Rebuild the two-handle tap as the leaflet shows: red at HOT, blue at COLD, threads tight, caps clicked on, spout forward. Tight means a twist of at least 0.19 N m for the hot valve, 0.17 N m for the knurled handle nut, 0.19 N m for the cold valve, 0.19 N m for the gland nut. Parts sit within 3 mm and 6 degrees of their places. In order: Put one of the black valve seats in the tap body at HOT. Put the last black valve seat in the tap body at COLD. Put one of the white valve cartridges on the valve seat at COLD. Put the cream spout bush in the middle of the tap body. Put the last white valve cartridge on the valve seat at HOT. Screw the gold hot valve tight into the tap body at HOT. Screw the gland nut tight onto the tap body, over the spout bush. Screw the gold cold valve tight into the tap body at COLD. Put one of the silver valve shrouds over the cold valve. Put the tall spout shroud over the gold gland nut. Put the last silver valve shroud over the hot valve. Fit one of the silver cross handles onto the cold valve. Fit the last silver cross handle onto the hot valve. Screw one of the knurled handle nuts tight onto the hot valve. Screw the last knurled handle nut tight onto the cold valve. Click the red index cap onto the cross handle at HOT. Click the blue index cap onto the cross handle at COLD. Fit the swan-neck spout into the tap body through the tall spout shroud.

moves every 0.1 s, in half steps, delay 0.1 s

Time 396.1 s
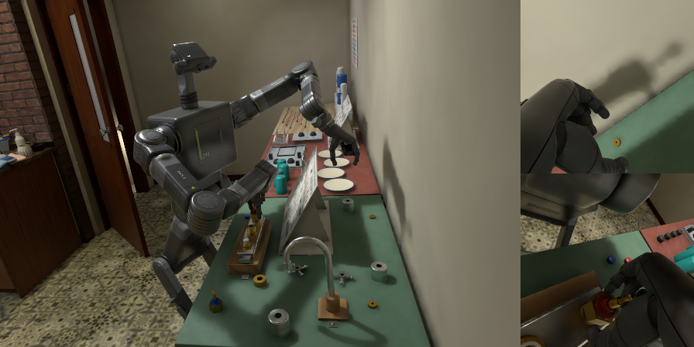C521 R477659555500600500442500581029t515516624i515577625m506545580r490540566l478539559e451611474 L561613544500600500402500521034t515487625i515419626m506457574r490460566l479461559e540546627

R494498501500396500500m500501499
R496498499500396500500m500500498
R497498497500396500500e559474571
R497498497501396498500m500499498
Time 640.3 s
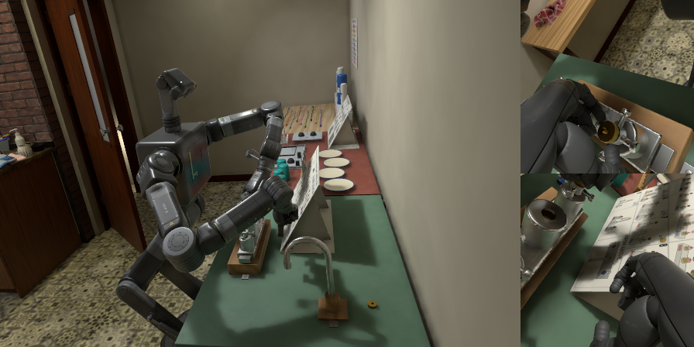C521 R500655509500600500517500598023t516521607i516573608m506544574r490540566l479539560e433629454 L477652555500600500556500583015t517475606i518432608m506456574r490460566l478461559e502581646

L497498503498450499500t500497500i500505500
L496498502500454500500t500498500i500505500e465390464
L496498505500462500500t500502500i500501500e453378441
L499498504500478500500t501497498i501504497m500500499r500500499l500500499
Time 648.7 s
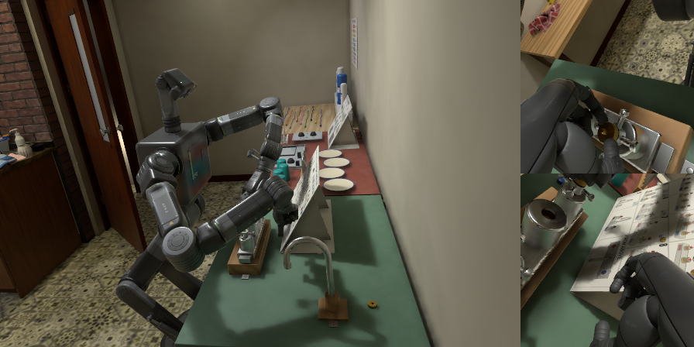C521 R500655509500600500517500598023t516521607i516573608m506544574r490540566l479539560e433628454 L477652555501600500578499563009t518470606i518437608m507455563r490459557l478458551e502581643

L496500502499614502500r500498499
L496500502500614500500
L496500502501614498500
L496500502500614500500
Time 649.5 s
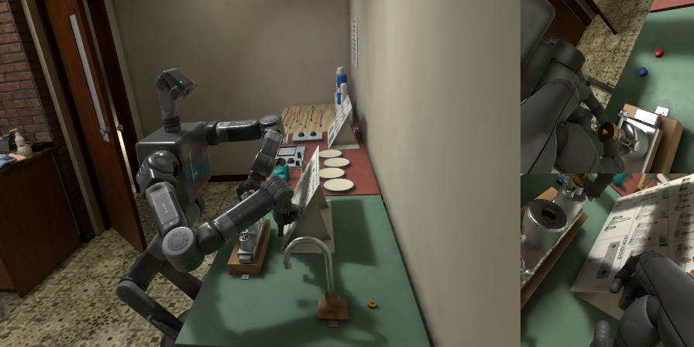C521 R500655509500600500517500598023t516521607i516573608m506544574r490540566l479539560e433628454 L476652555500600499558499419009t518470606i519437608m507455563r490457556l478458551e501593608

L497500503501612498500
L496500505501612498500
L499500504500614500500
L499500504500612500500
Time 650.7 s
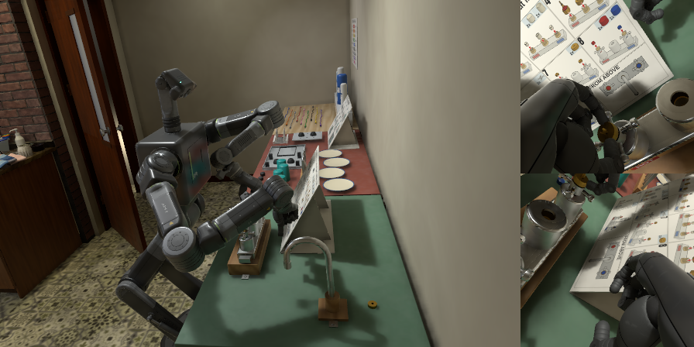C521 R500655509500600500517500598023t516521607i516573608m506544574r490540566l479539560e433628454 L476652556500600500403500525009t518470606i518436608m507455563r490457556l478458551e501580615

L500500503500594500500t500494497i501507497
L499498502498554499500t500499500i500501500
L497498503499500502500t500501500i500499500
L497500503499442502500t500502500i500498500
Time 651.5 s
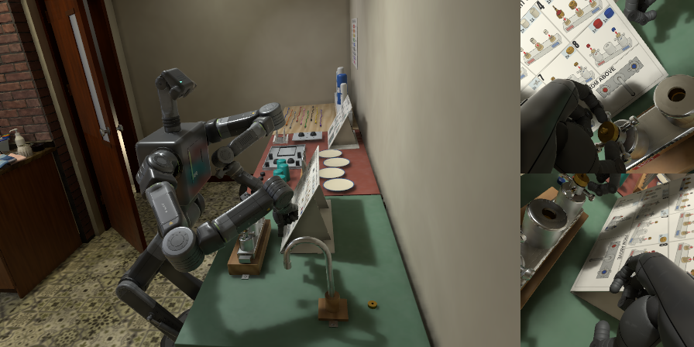C521 R500655509500600500517500598023t516521607i516573608m506544574r490540566l479539560e433628454 L476653556499600500401499512015t519474606i518433608m507455563r490457556l478458551e502583618

L496498502501386498500t499502500r500503505l501503504e485540426
L496498502501386498500m500500506r500501506l501501505e485532442
L497498500500386500500t499500500i499500500m500500506r500500504e484512453
L497498500500388500500r500499503l500500503e488502470
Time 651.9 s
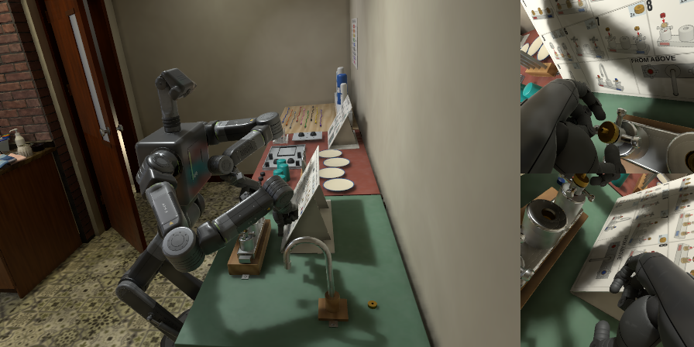C521 R500655509500600500517500598023t516521607i516573608m506544574r490540566l479539560e433628454 L476653556500600499431500428019t517477606i517429607m507456572r490460563l479461557e498589601

L497498500500390500500r500500502
L497498500500390500500r500500502l500500502
L500498500500388500500
L500498500500390500500r500500501
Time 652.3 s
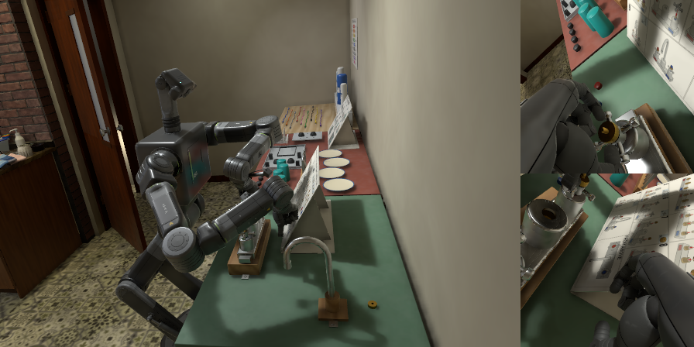C521 R500655509500600500517500598023t516521607i516573608m506544574r490540566l479539560e433628454 L475652555501600500504500400019t517477606i517429607m507456574r490459565l478461559e498592600

L500500500499390502500
L500500500499388502500
L502498501500390500500e518506561
L500498503500390500500
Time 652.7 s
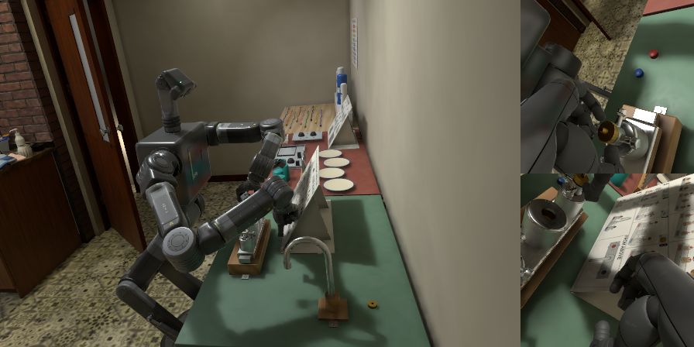C521 R500655509500600500517500598023t516521607i516573608m506544574r490540566l479539560e433628454 L476653555500600500568500427019t517477606i517429607m507456574r490459566l478461560e501596607

L500498503498388499500
L500498503498388499500
L500498503497390500500
L500498503497390500500
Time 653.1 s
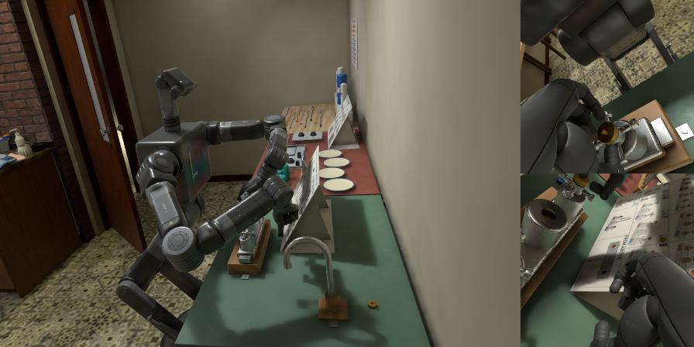C521 R500655509500600500517500598023t516521607i516573608m506544574r490540566l479539560e433628454 L476653555500600501600500509019t517477606i517429607m507456574r490459566l478461560e504596629

L502498504498390499500
L502498504498390499500
L499498504497402500500t501496500i501504500e486444568
L495496503496434499500t501495500i501505500
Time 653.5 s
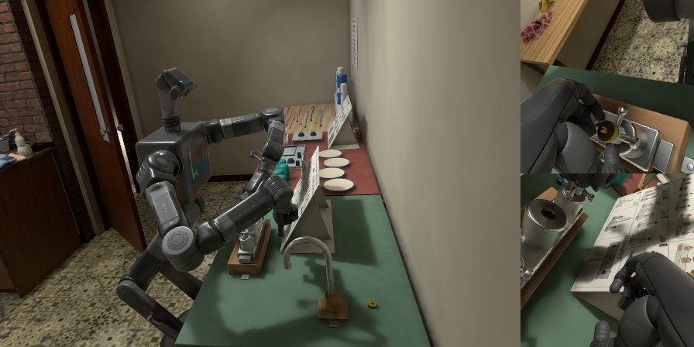C521 R500655509500600500517500598023t516521607i516573608m506544574r490540566l479539560e433628454 L477653555500600501564500577018t517476606i517430607m507456574r490459566l478461560e503588646

L496496502498460499500e488444511
L499498502498472499500i500505500e488442498
L500500503498474499500t500499500i500504500
L496500505500474500500t499503500i500505500e488452493
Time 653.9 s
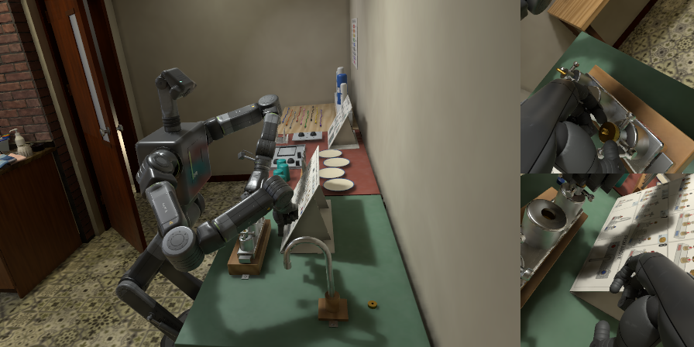C521 R500655509500600500517500598023t516521607i516573608m506544574r490540566l479539560e433628454 L477653555500600500543500590011t517472606i518436608m507456574r490459566l478461560e501577647

L497496503500474500500t500499499i500502499
L490498502500476500500t501494497i501505497m500500497r500500497l500500498e473410463
L495500503500476500500t501490496i502509495l501500497e451372430
L502498504498484499500m500500497r500500497e457400442
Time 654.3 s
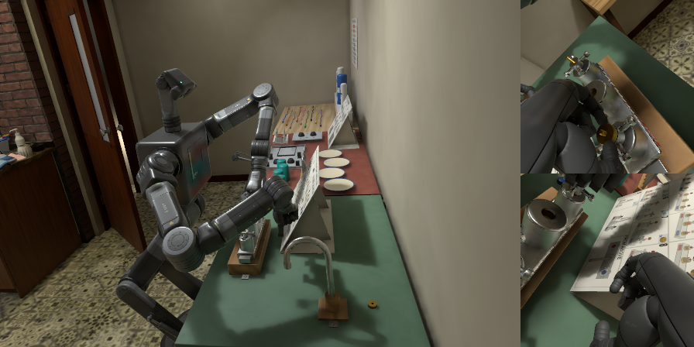C521 R500655509500600500517500598023t516521607i516573608m506544574r490540566l479539560e433628454 L476653555500600500528500596011t517472606i518436607m507456572r490459564l478461558e498566644

Lt502490496i502511495m500500497r500500497l501499497
Lm500500497r500500497
L500498503500500500500m500500497r500500497l500500498
Lt500492497i502510496m500500497r500500497l500500498
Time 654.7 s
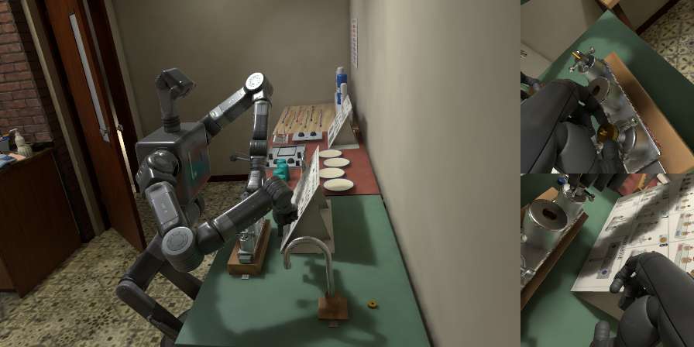C521 R500655509500600500517500598023t516521607i516573608m506544574r490540566l479539560e433628454 L477653555500600499523501597010t518471606i518436608m507456568r490459561l479460555e492554637

Lt500494497m500500497l500500498
L499498502501506498500t500492497i502511495m500500497r500499497l500499498
L497500500501532498500t499495498i500508497m500500497l500499498
L499500502500558500500t499497498i500506497m500499498
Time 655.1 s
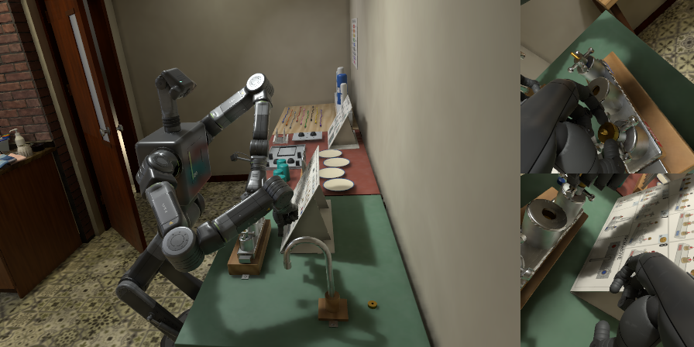C521 R500655509500600500517500598023t516521607i516573608m506544574r490540566l479539560e433628454 L477652555501600500527499596010t518471606i518436608m507456565r490459557l479459552e493555637

L497500503499576502500t499496498r499499499l500499499
L497500503500592500500t499495498i501507497
L496500502500606500500t499495498i502509496r499498499
L496500502500614500500t499494497i502510495
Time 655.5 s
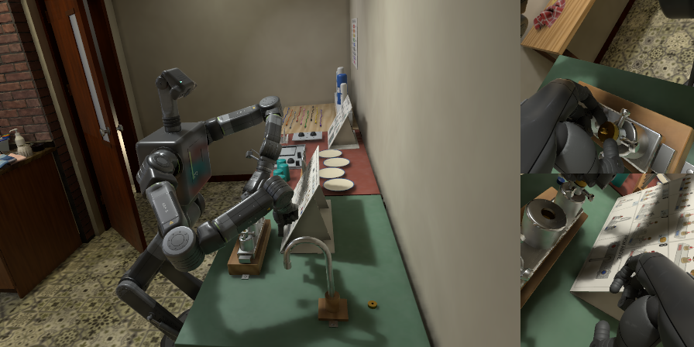C521 R500655509500600500517500598023t516521607i516573608m506544574r490540566l479539560e433628454 L477652555501600500576499565010t518470606i518436608m507455563r490458556l478458551e502580643

L496500502502612501500t499493497i502511495
L496500502502614501500t499492496i502512494
L496500502500614500500
L495500503500612500500
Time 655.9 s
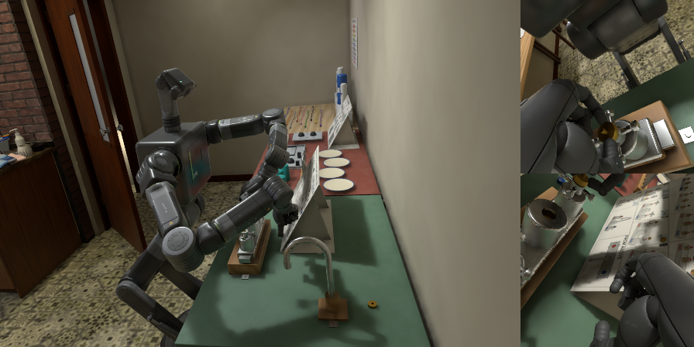C521 R500655509500600500517500598023t516521607i516573608m506544574r490540566l479539560e433628454 L476653555500600500599500489010t518470606i518436608m507455563r490457556l478458551e504590626

L496500505501612498500
L496500505501612498500e484526425
L496500505501610498500
L496500505501612498500t499493497
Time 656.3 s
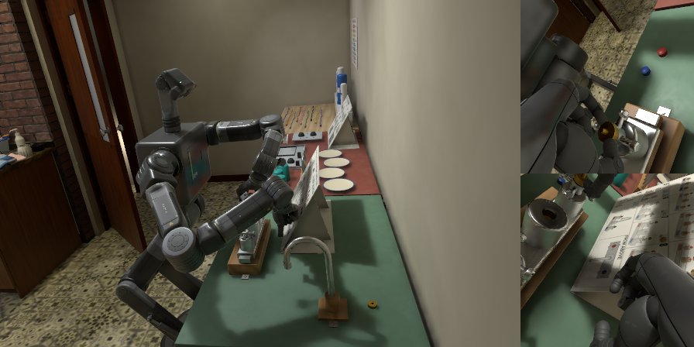C521 R500655509500600500517500598023t516521607i516573608m506544574r490540566l479539560e433628454 L476653555500600499561500420010t518470606i518436608m507455563r490457556l478458551e501592609

L499500504500612497500t499492497
L499500504501610498500
L499500504501610498500
L499500504500610500500
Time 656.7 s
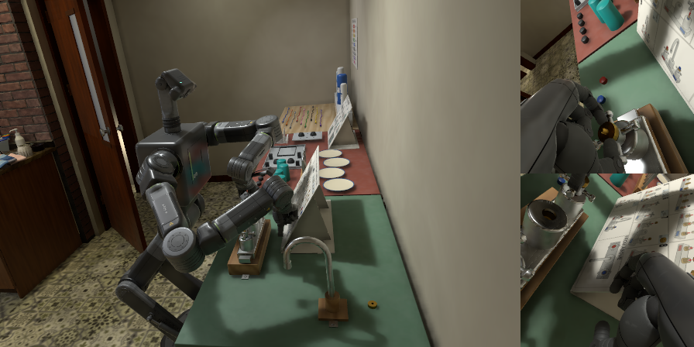C521 R500655509500600500517500598023t516521607i516573608m506544574r490540566l479539560e433628454 L476653555500600500485500401010t518470606i518436608m507455563r490457556l478458551e498591600

L499500504500612500500
L500500503500610500500
L500500503500612500500e511488534
L500500503500610500500e518510551
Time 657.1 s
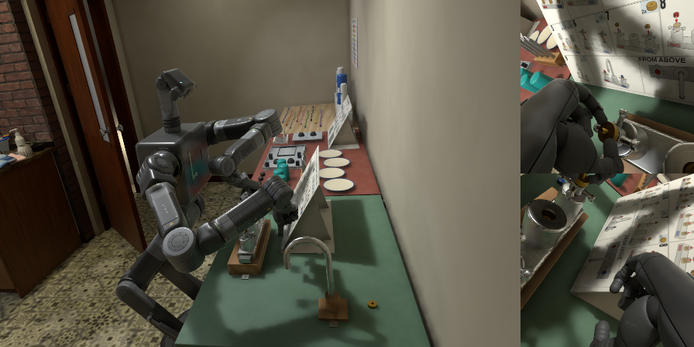C521 R500655509500600500517500598023t516521607i516573608m506544574r490540566l479539560e433628454 L476653556500600500412500452010t518470606i518436608m507455563r490457556l478458551e498585604

L500500503500610500500e514476563
L502500501500610500500
L500500500500612500500e513472598
L499500502500612500500
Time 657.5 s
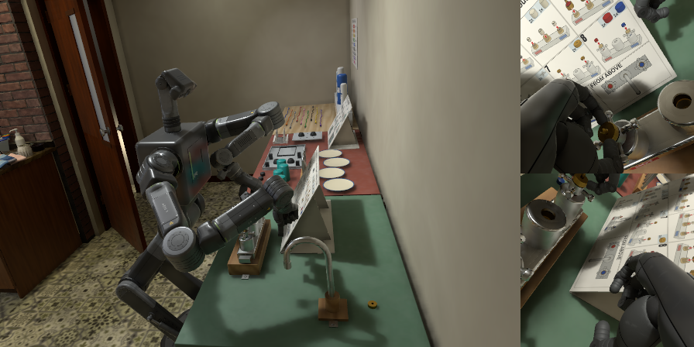C521 R500655509500600500517500598023t516521607i516573608m506544574r490540566l479539560e433628454 L476653556500600500405500531010t517470606i518436608m507455563r490457556l478458551e502580620

L499500502500600500500t500494498i502509496
L499498502498560499500t500498499i501503499
L497498503498512499500t500501500i500499500
L496500502500454500500t500502500
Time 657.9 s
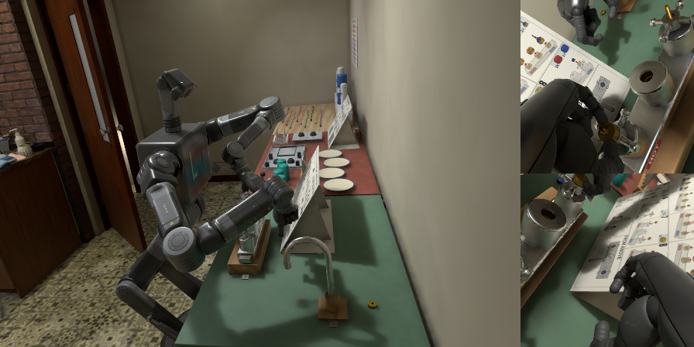C521 R500655509500600500517500598023t516521607i516573608m506544574r490540566l479539560e433628453 L477653556501600500429501570010t518470606i518436608m507455563r490457556l478458551e503579634

L496500502500410503500t499503501i499498500
L497500500500392500500t500503501i500498500
L497498503500386500500t499505500i499495499m500501502r500501502l500501501e484512389
L497496503501386498500t500503499m500501506r500502504l501502503e481526402
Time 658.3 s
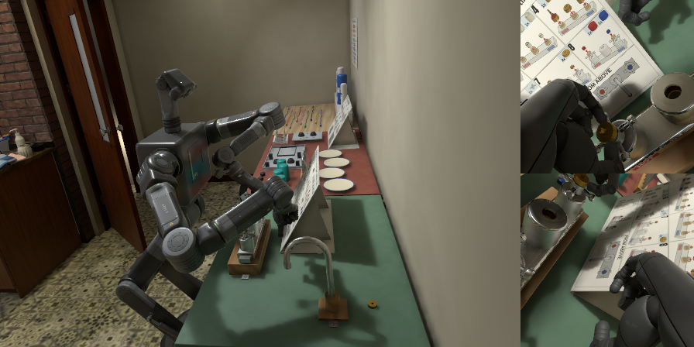C521 R500655509500600500517500598023t516521607i516573608m506544574r490540566l479539560e433628454 L476653556499600499400499505016t517475607i517432608m507455563r490457556l478458551e501583614

L497498503501388498500m500502507r501503505l501502506
L496500502500386500500m500501507r500501506
L496498502500388500500m500500505r500500504e485514455
L497498500503388500500i500501500r500500504l500500502e485498462
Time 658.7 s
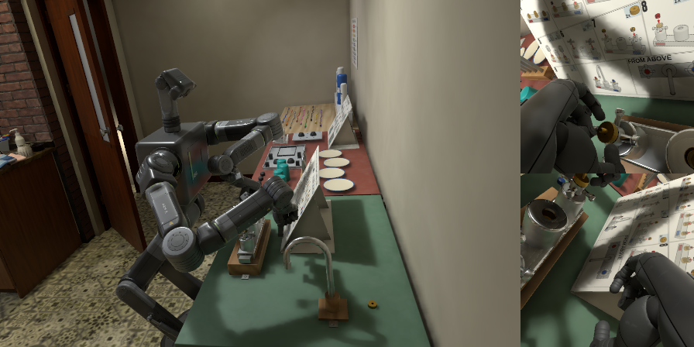C521 R500655509500600500517500598023t516521607i516573608m506544574r490540566l479539560e433628454 L476653556500600499421499439018t517476606i517429607m507457571r490460562l479460557e499589604

L497496500501390498500m499499502r500500502l500500502
L497498500500390500500r500500502
L499498502499390502500m500500501
L502498501499390502500
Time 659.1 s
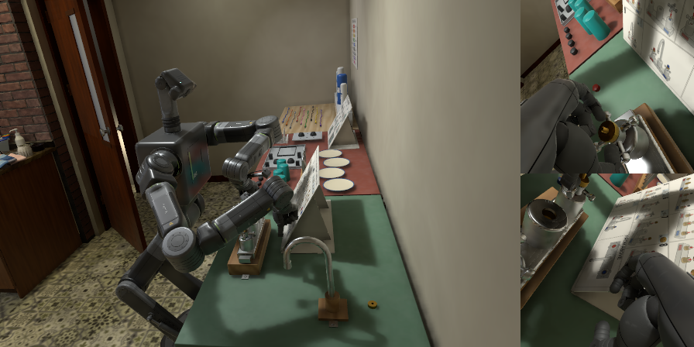C521 R500655509500600500517500598023t516521607i516573608m506544574r490540566l479539560e433628454 L475653555500600500500500400018t517476606i517430607m506456574r490459565l478460559e498593600

L500498500500388500500
L500500500500390500500e516510544
L500498500500390500500
L502498501498390499500
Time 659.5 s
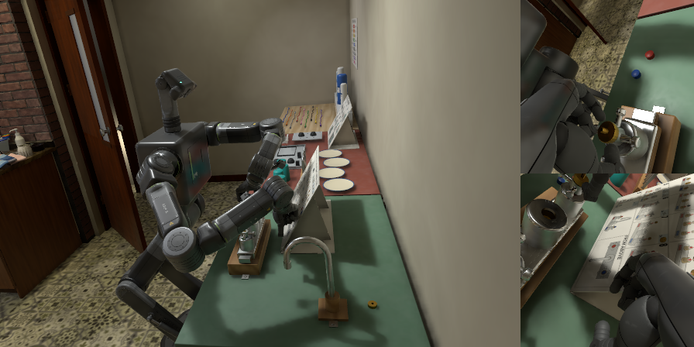C521 R500655509500600500517500598023t516521607i516573608m506544574r490540566l479539560e433628454 L476653555500600500565500424018t517476606i517430607m506457574r490459566l478460559e500595606

L500498503498390499500
L500498503497388500500
L500498503497390500500
L502498504497390500500
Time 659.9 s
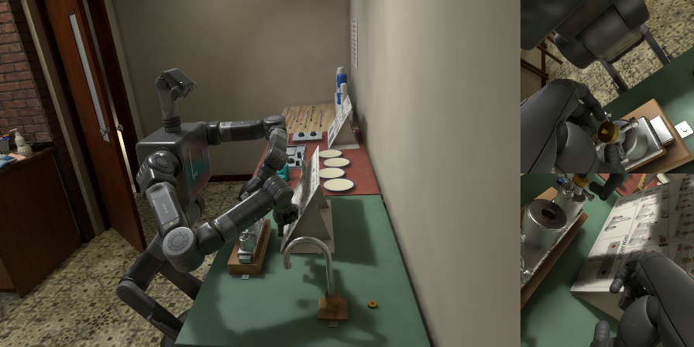C521 R500655509500600500517500598023t516521607i516573608m506544574r490540566l479539560e433628454 L476653555500600500600500505018t517476606i517430607m506457574r490459566l478460559e504596628

L502498504498390499500
L499498504498388499500
L499498504497396500500t500497500i500503500
L497498503497424500500t500495500i500505500e486438543
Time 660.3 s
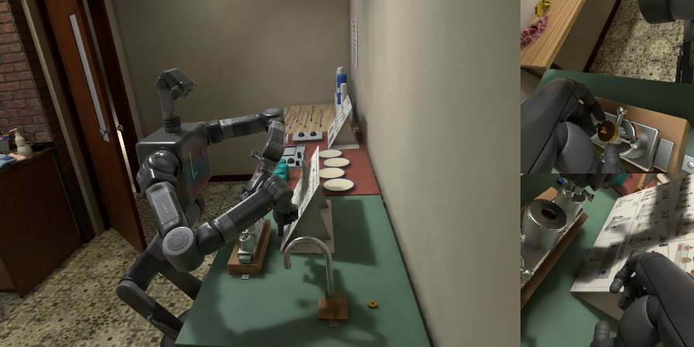C521 R500655509500600500517500598023t516521607i516573608m506544574r490540566l479539560e433628454 L477653555500600501572499569018t517476606i517430607m506457574r490459566l478460559e504592642

L497498503498450499500e486426514
L497498503498462499500i500505500e484422497
L497498503498464499500t500500501i501505500e480416486
L495498503498466499500t500500499i500502499e471396466
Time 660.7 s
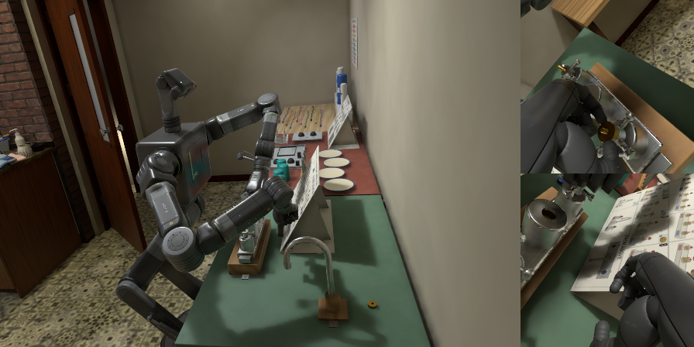C521 R500655509500600500517500598023t516521607i516573608m506544574r490540566l479539560e433628454 L477653555500600500538500592011t517472606i518436608m506457574r490459566l478460559e500573646

L495498503500468500500t501495498i501505497m500500497r500500498l501500498e450364434
L499498504500478500500t501491496i501508496r500500497
Lm500500497l501500497
Lt501490496i502510496m500500497r500500497
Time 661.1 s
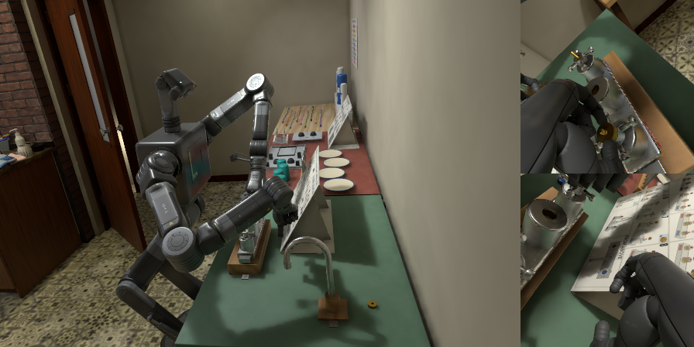C521 R500655509500600500517500598023t516521607i516573608m506544574r490540566l479539560e433628454 L477653555500600500523500597010t517471606i518437607m507457572r490459563l479460557e493555637

Lt502489496m500500497r500500497l500500498
Lt501493497i501508497m500500497l500500498
Lt501492497i501509496m500500497r500500497l500500498
L499498502500504500500t501491496i502511495m500500497l500499498
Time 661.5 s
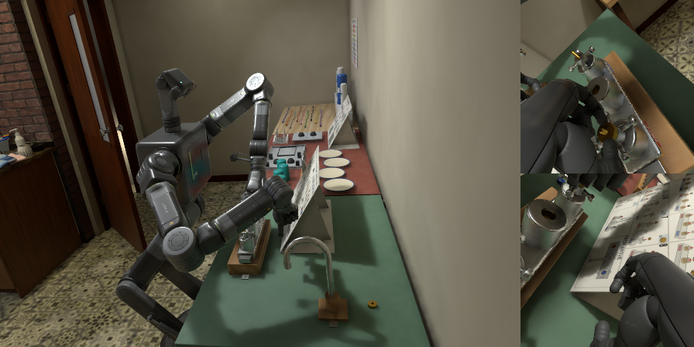C521 R500655509500600500517500598023t516521607i516573608m506544574r490540566l479539560e433628454 L477653555500600500523500597009t517470606i518436608m507456567r490460560l479460554e492554637

L500500500500528500500t501494497i502508497m500500497r500499497l500499498e535574539
L500500500500556500500i501508497m500500497l500499498
L499500502499572502500t501492496i501509496m500499498
L499500502500586500500t500490496i501511495r500499499l500499499
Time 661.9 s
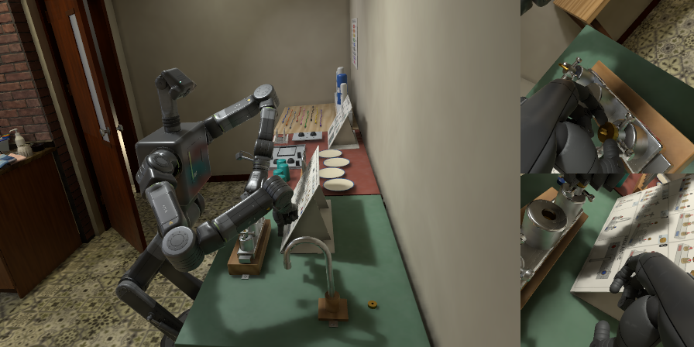C521 R500655509500600500517500598023t516521607i516573608m506544574r490540566l479539560e433628454 L477653555500600500553499585009t518470606i518436608m507456564r490459557l478459552e500574644

L497500500500602500500t500489495i502513494m500499499
L497500500500612500500t501487494i503514493
L497500500499614502500t501485493i503515492r499499499
L497500500499612502500t501485492i503516491
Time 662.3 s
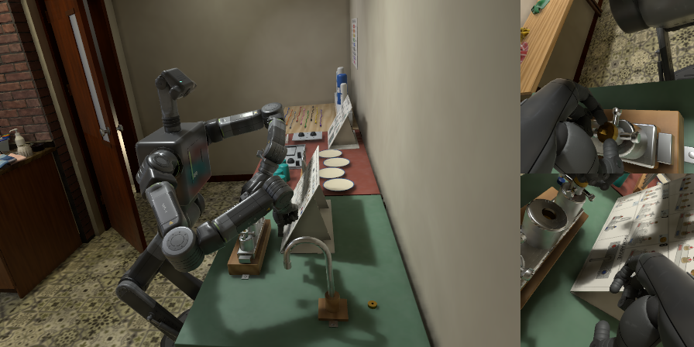C521 R500655509500600500517500598023t516521607i516573608m506544574r490540566l479539560e433628454 L476653555501600500597499524009t518470606i518436608m507455563r490458557l478458551e504588632

L496500502500612500500
L496500502500612500500
L496500502501614498500
L495500503501614498500e483526419
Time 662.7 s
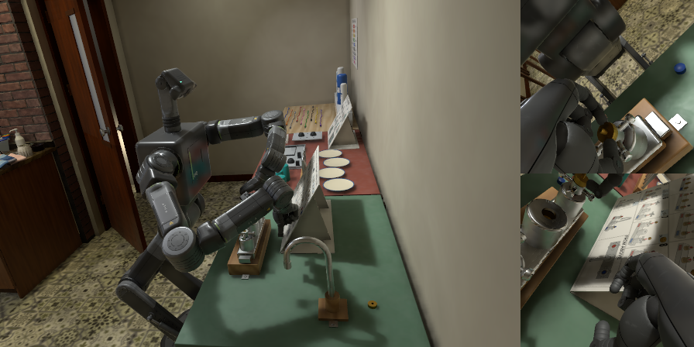C521 R500655509500600500517500598023t516521607i516573608m506544574r490540566l479539560e433628454 L476653555500600499585499447009t518470606i518436608m507455563r490457556l478458551e502590613

L495500503501614498500e483532432
L495500503502612501500
L496500505501612498500
L496500505501612498500
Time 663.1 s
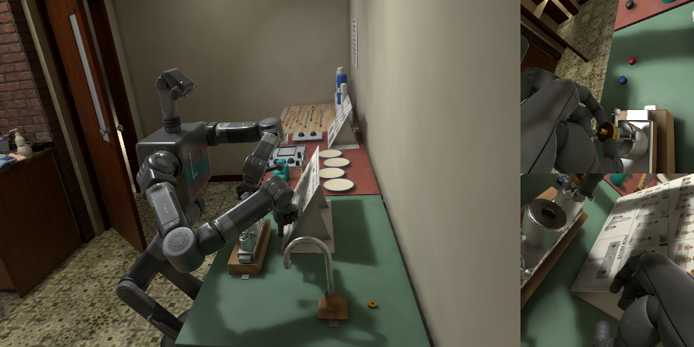C521 R500655509500600500517500598023t516521607i516573608m506544574r490540566l479539560e433628454 L476653555500600499529499404009t518470606i518436608m507455563r490457556l478458551e499594604

L496500505501614498500
L496500505501612498500
L499500504501614498500
L499500504501614498500
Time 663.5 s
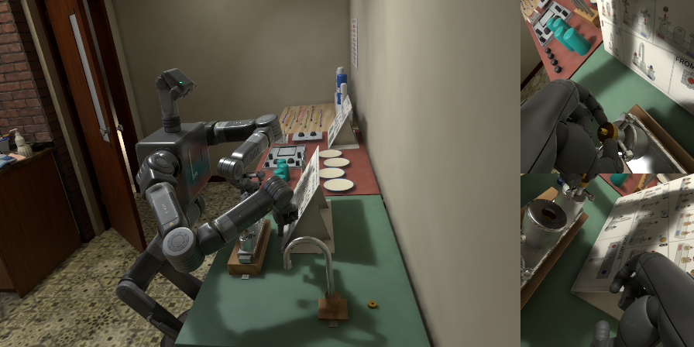C521 R500655509500600500517500598023t516521607i516573608m506544574r490540566l479539560e433628454 L476653556500600499442499418009t518470606i518436608m507455563r490457556l478458551e497588600

L499500504501612498500e510476532
L499500504500612500500e518500551
L500500503500612500500e516476562
L500500503500614500500
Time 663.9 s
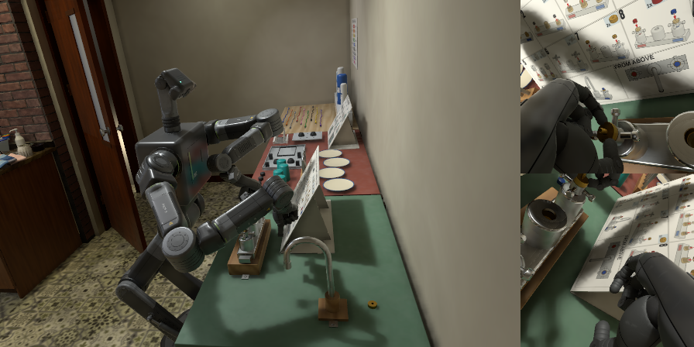C521 R500655509500600500517500598023t516521607i516573608m506544574r490540566l479539560e433628454 L476653556499600500401499486009t518470606i518436608m507455563r490457556l478458551e500584610

L500500503500612497500e515474592
L500500503498614499500
L500500503498606499500t501488495i502513494
L500498503498570499500t500495498i501505498
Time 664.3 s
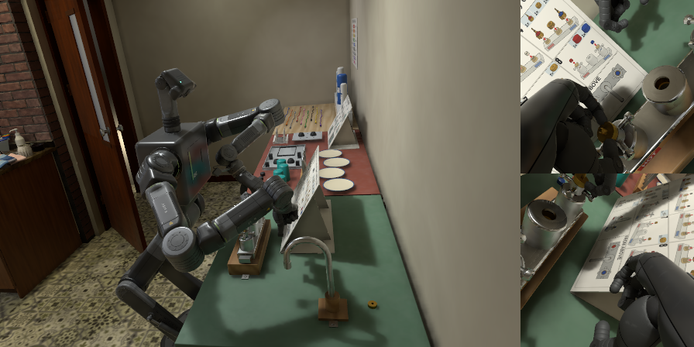C521 R500655509500600500517500598023t516521607i516573608m506544574r490540566l479539560e433628454 L476653556500600500416500554009t518470606i518436608m507455563r490457556l478458551e502580625

L500498503500524500500t500501500i500499500
L497500503500466500500
L497500503500418500500t499503500i500498500
L496498502498392499500t499503501i499498500
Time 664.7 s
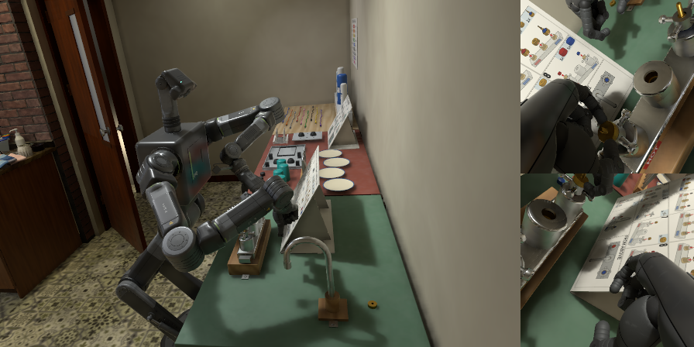C521 R500655509500600500517500598023t516521607i516573608m506544574r490540566l479539560e433628454 L477653556500600500413500548012t518472606i518434608m507455563r490457556l478458551e503581626

L496498502498386499500t499505501i499495500m500500501r500500501l500500501e485514385
L496498502500386500500t499504500m500501505r500500503l501502503e483530401
L496498502500386500500t500502499m500502507r500501503l500501503
L496500502500386500500m500501507r500502506l501502505
